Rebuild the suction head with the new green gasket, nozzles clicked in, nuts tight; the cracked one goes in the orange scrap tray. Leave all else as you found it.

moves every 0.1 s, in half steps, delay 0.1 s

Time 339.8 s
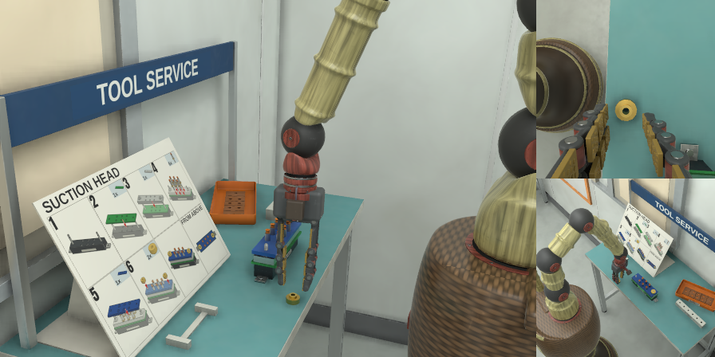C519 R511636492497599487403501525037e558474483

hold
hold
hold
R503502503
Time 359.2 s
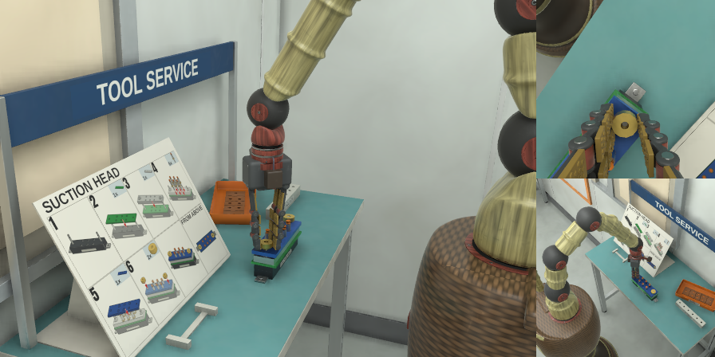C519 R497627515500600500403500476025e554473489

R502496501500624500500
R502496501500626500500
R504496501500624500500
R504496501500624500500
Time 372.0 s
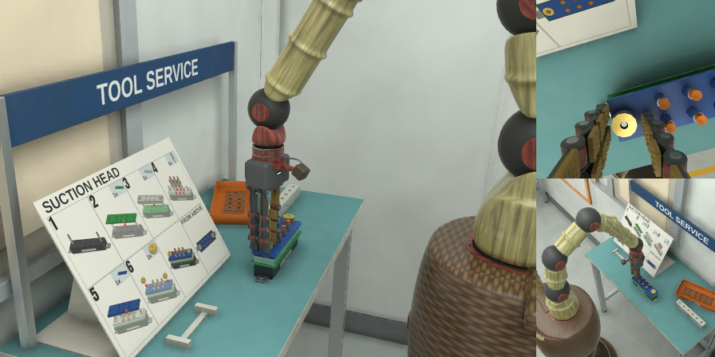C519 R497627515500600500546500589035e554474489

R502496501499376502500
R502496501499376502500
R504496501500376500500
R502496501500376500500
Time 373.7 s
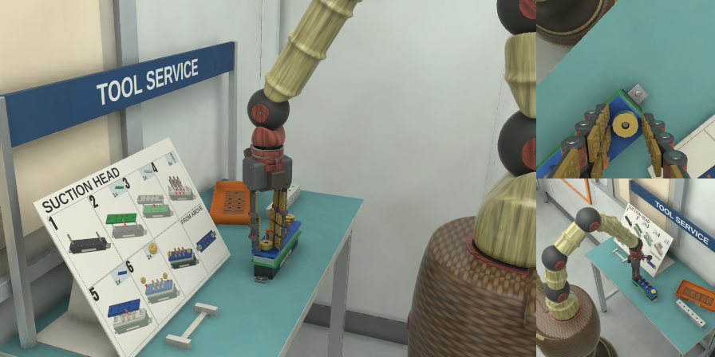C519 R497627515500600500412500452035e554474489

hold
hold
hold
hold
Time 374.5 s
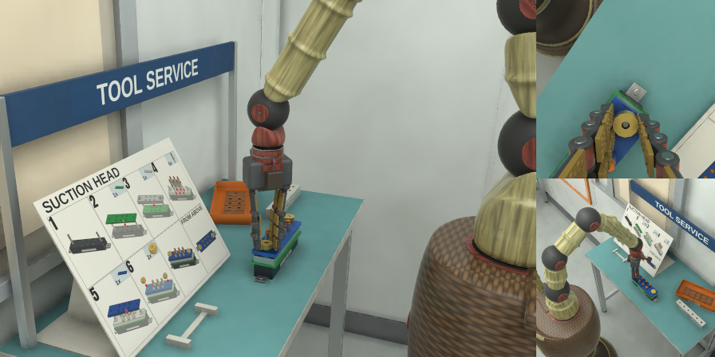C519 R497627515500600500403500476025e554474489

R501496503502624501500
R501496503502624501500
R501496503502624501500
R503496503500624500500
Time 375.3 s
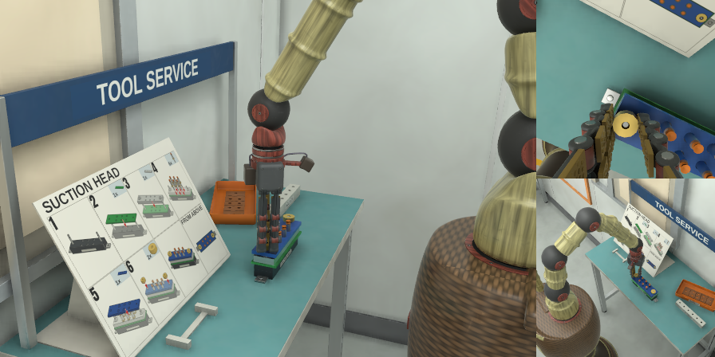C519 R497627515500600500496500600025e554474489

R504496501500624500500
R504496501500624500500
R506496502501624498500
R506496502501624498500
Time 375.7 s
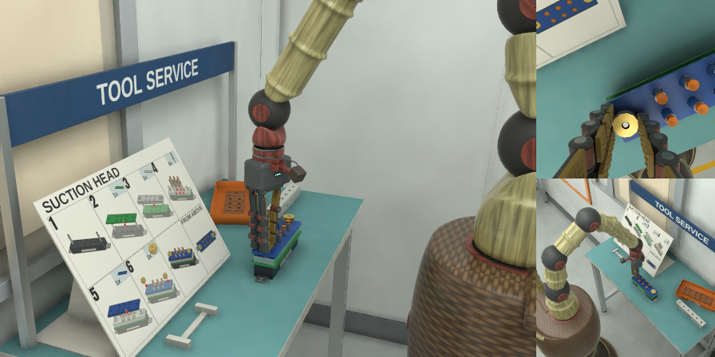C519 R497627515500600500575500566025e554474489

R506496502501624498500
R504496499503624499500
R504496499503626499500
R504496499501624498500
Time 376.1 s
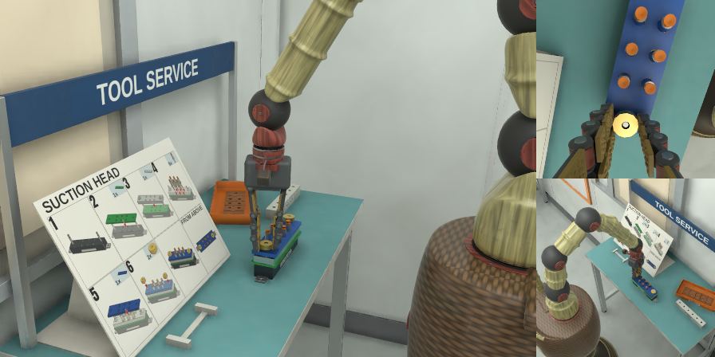C519 R497627515500600500599500483025e555474489

R504496499500624500500
R504496499500624500500
R504496499500626500500
R504496499500626500500
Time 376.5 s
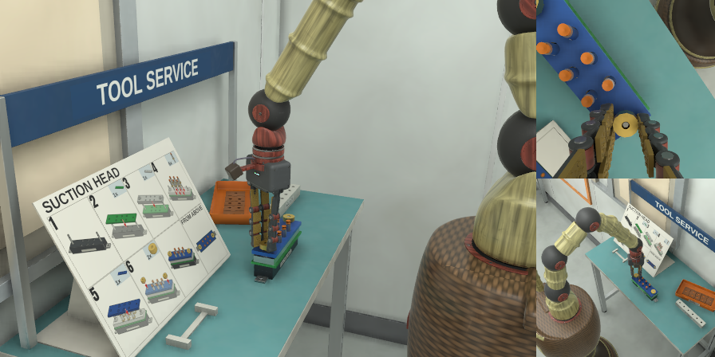C519 R497627515500600500548500413025e555474489

R503496499500614500500
R503496499500570500500
R503496499500526500500
hold
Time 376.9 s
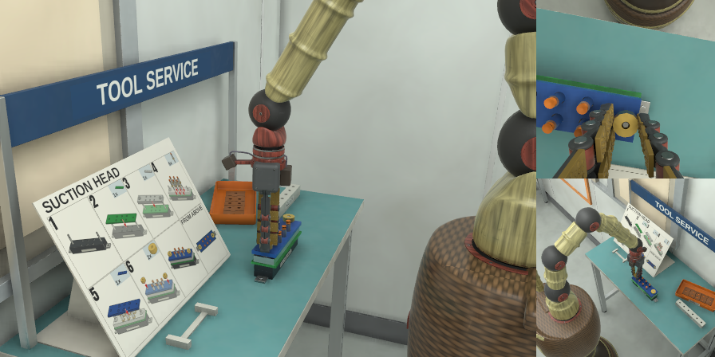C519 R497627515500600500486500401025e555474489

hold
R503496499500500500510
hold
hold
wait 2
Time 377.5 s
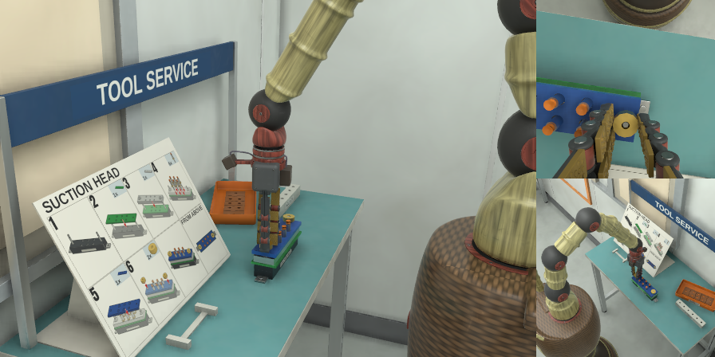C519 R497627515500600500485500401026e555474489

Re485502508
hold
hold
R503498503500488500500
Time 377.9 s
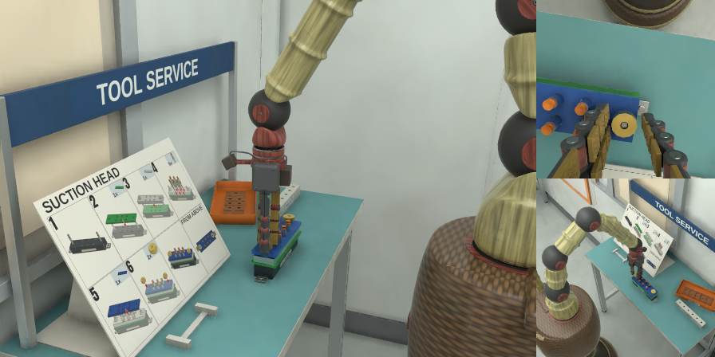C519 R497627514500600500485500401035e554473489

R504498501500444500500
R504496501500402500500
R504496501500380500500
R504496501500376500500
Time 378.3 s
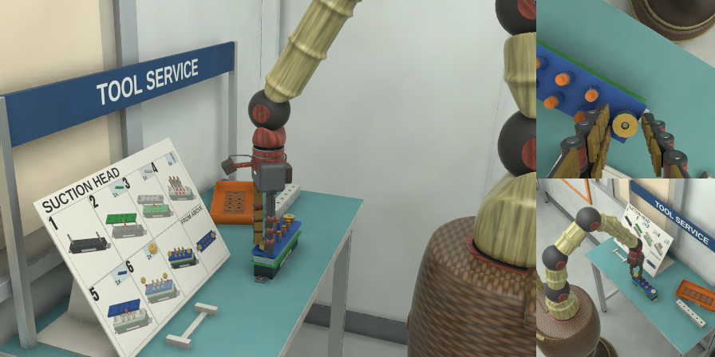C519 R497627515500600500532500405035e554474489

R504498501498376499500
R502496501498376499500
R502498501497376501500
R504496501499374502500
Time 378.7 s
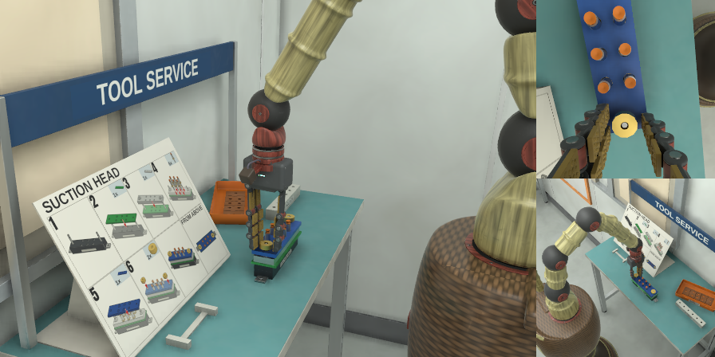C519 R497627515500600500594500465035e554474489

R504498501500376500500
R501496503500376500500
R501498503498376499500
R501496503498376499500
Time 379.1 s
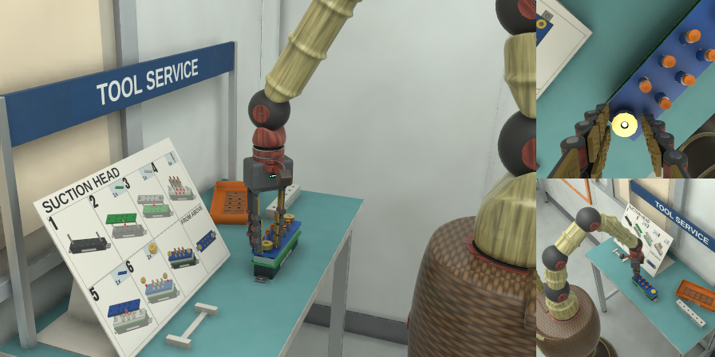C519 R497627515500600500586500551035e554474489

R502496501499376502500
R502496501499374502500
R504498501500374500500
R502498501500376500500
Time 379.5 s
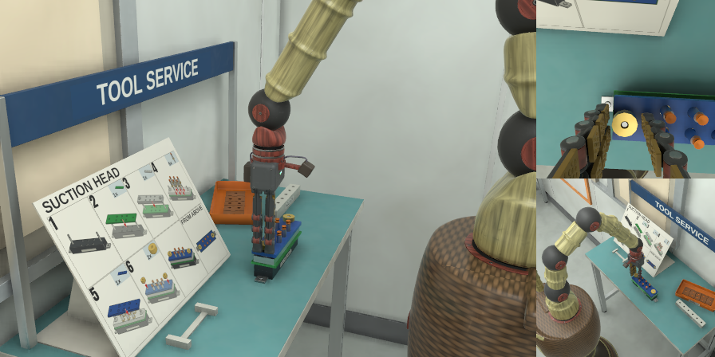C519 R497627515500600500514500599035e554474489

R500498500500376500500
R502496501499376502500
R502496501497376501500
R502496501498376499500
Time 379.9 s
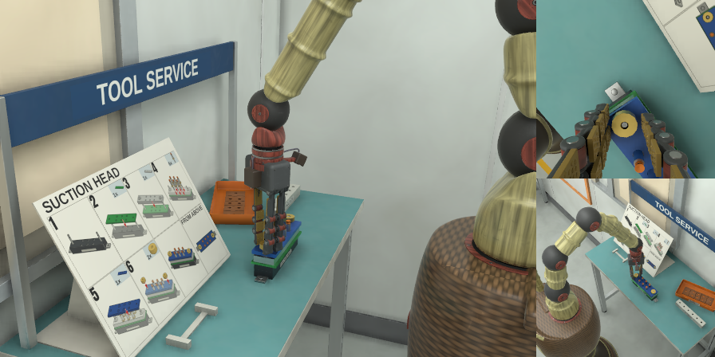C519 R497627515500600500432500573035e554474489

R502498501500376500500
R503498499499386502500
R504498499499430502500
R502496501500474500500
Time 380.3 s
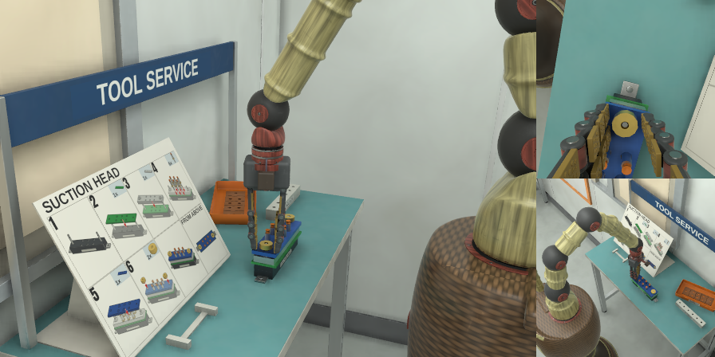C519 R497627515500600500400500499035e554474489

hold
R502496501
R504498501500500500482
hold
hold
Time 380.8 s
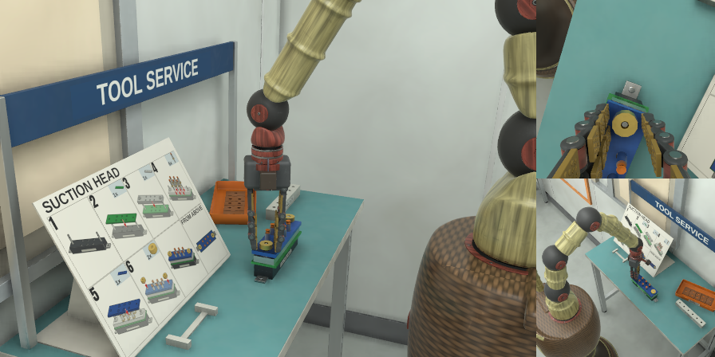C519 R497627515501600500400501494035e554474489

R502496501
hold
hold
hold
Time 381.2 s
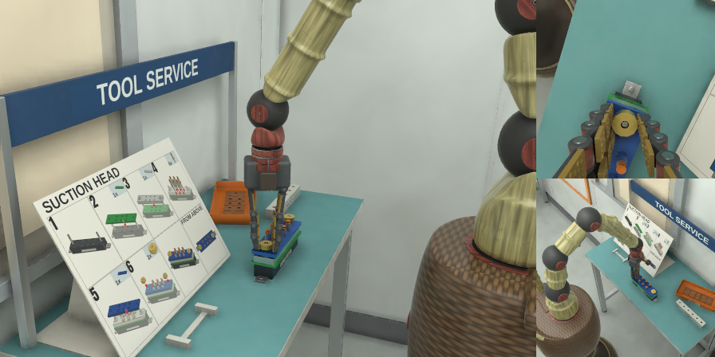C519 R497627515501600500400501494026e554474489

hold
R503496499499502502490
hold
R503496499500510500500
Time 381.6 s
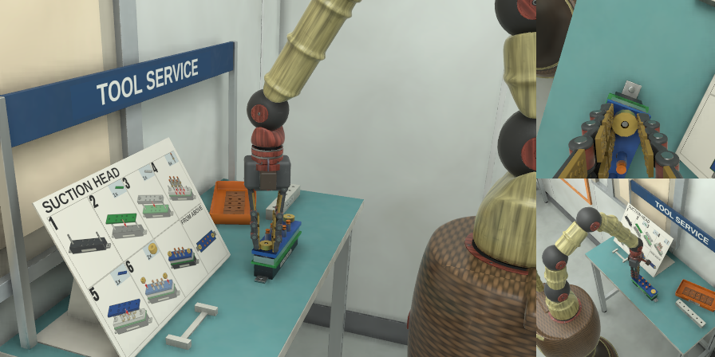C519 R497627515500600500400500495025e554474489

R502496501500550500500
R504496501500592500500
R504496501500612500500
R504496501500616500500
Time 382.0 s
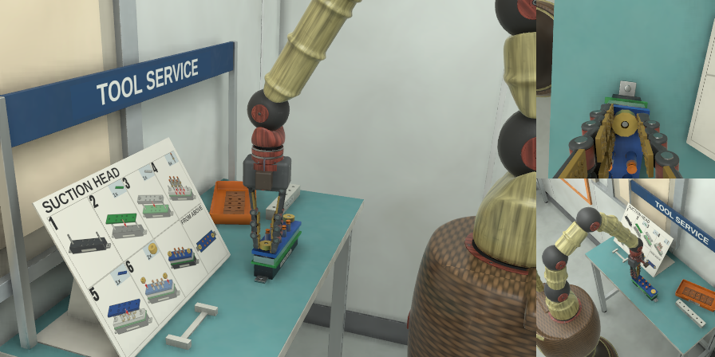C519 R497627515500600500404500528025e554474489

R502496501500616500500
R502496501502616501500
R502496501503616499500
R502496501500616500500
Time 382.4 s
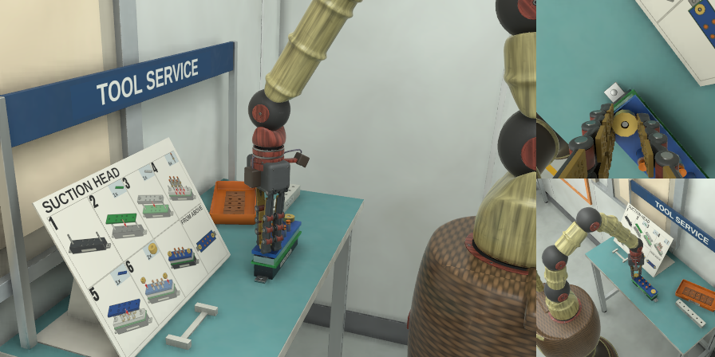C519 R497627515500600500456500590025e554474489

R502496501500616500500
R504496501502618501500
R504496501502618501500
R504496501502616501500
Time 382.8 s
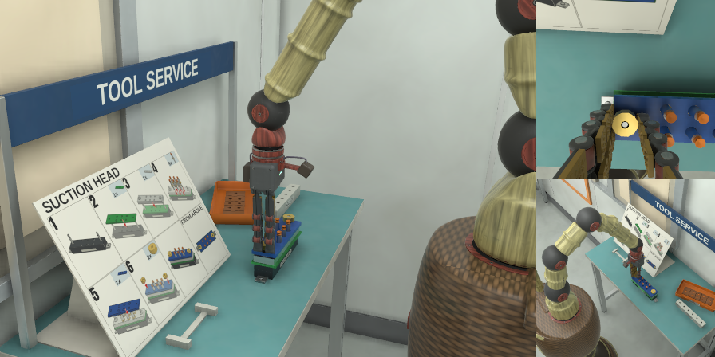C519 R497627515500600500537500593025e554474489

R504496501502616501500
R504496501502616501500
R504496501501616498500
R504496501501610498500
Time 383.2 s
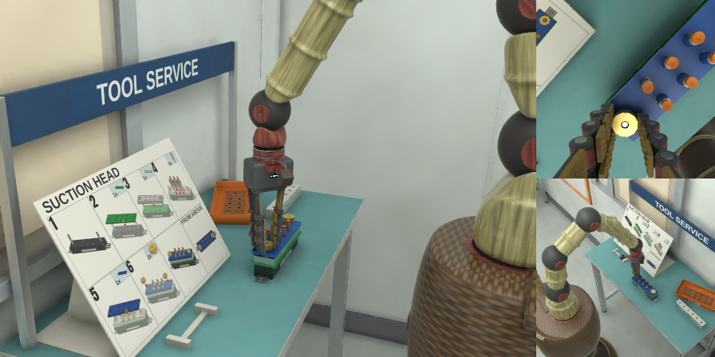C519 R497627515500600500594500535025e554474489

R504496501501592498500
R504496501503574499500
R504496501503564499500
R504496501501560498500
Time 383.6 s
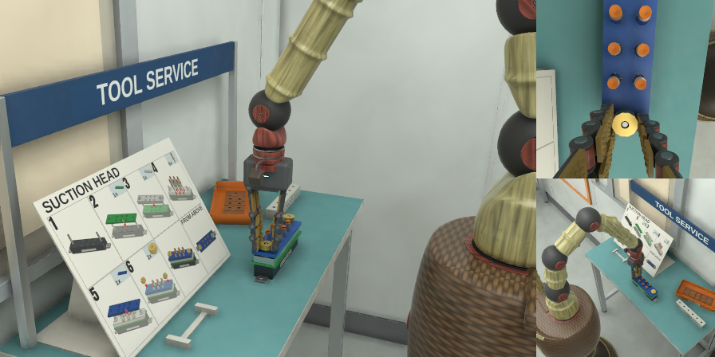C519 R497627515500600500595500469025e554474489

R504496501500560500500
R504496501500562500500
R504496501500562500500
R504496501501556498500
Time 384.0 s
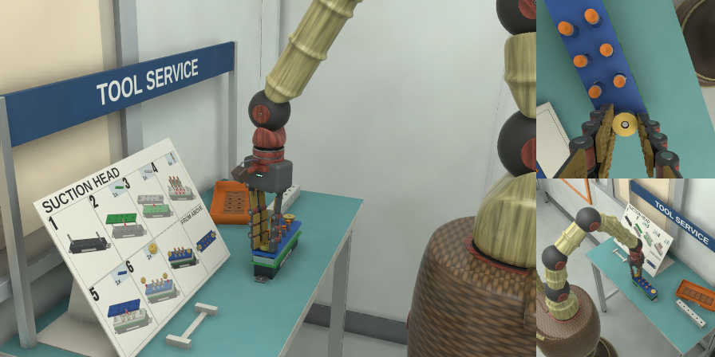C519 R497627515500600500573500432025e554474489

R506496502501536498500
hold
hold
R504496501500500500500
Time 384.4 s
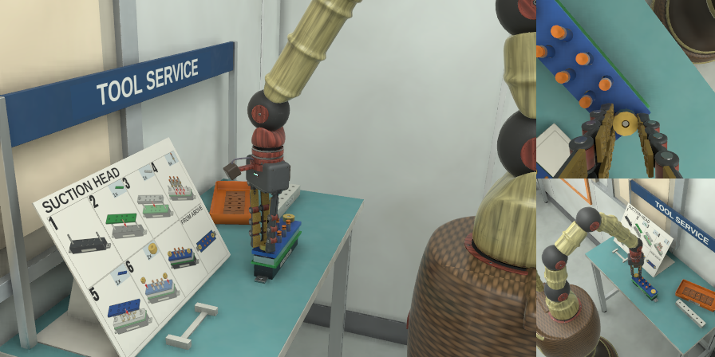C519 R497627515500600500553500415025e554474489

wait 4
R502498501
hold
hold
hold
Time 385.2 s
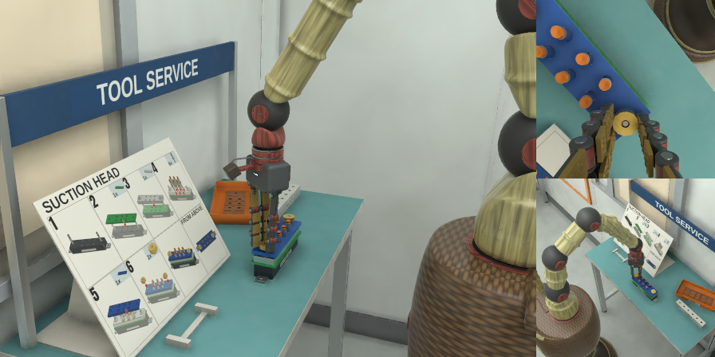C519 R497627515500600500553500415025e554474489

R502498501500500500519
hold
hold
hold
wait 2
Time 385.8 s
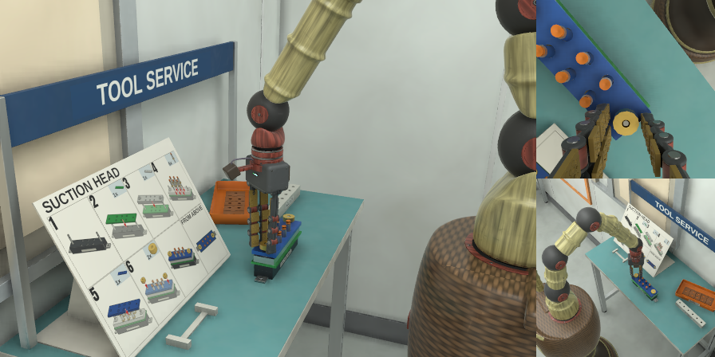C519 R496628515500600500553500415038e554474489

hold
R504496501
R504488501
R506462502500502500500
R511432499
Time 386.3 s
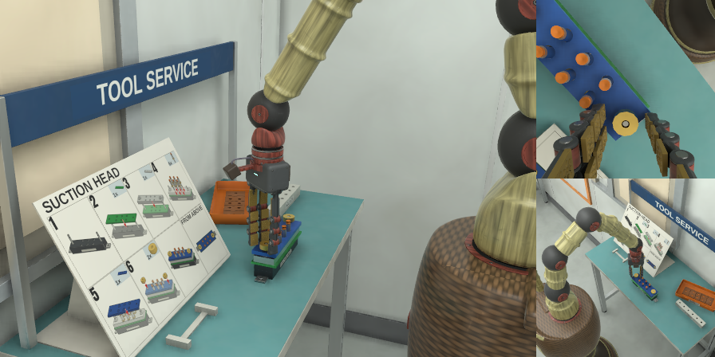C519 R497627515500600500553500415044e554474489

R523406493
R540394482
R560394474
R570408469
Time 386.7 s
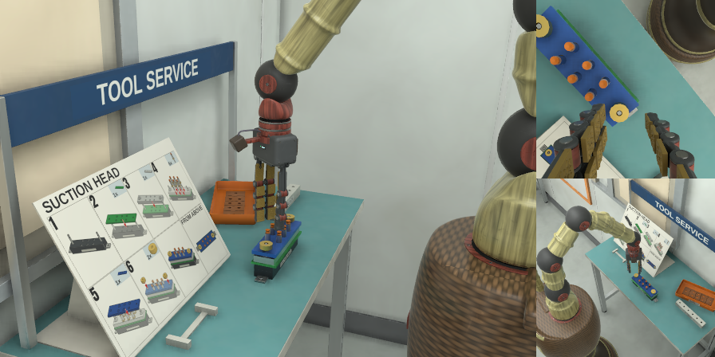C519 R501610513499600500552501415044e567464483

R560432474
R542456482
R519480494
hold
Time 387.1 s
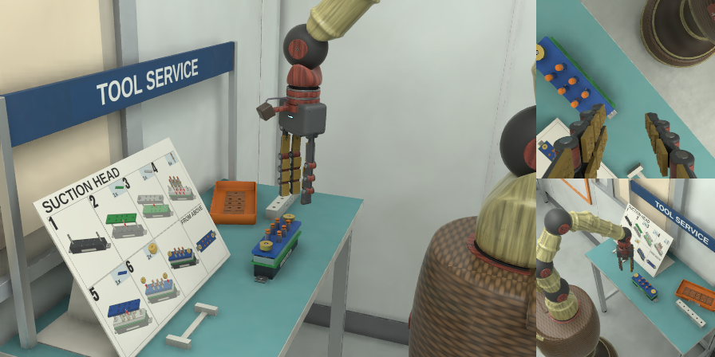C519 R513595507499600501552501415044e584456475

hold
hold
hold
hold
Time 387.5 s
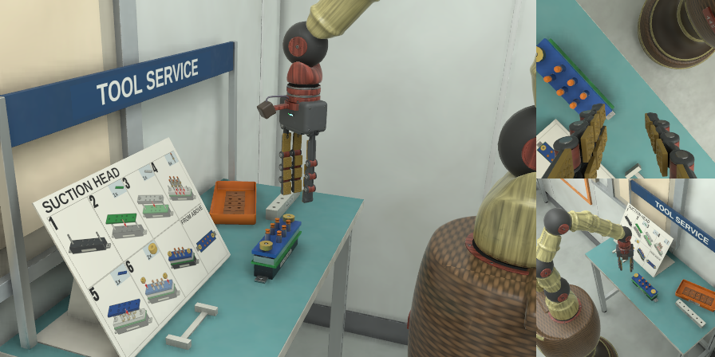C519 R513595508500600500552500415044e584456475

hold
hold
hold
hold
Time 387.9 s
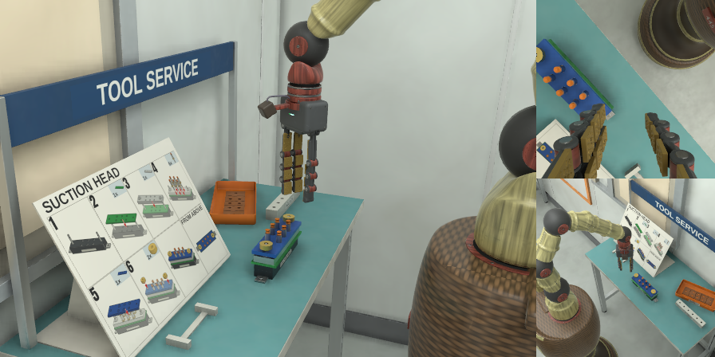C519 R513595507500600500552500415044e584456475

hold
hold
hold
hold
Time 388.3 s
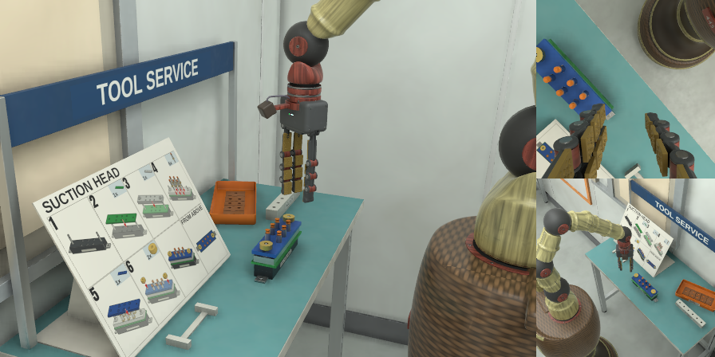C519 R513595507500600500552500415044e584456475

hold
hold
hold
hold
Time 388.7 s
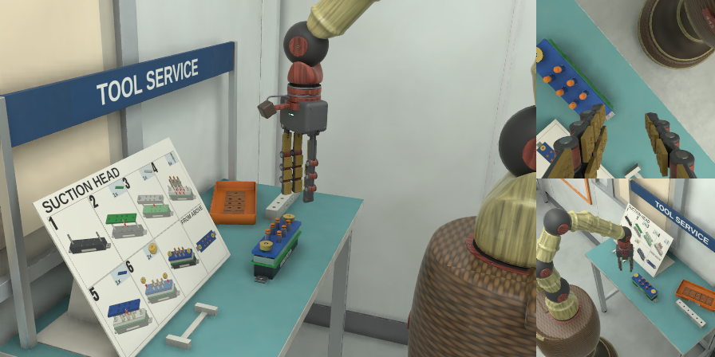C519 R513595507500600500552500415044e584456475

done
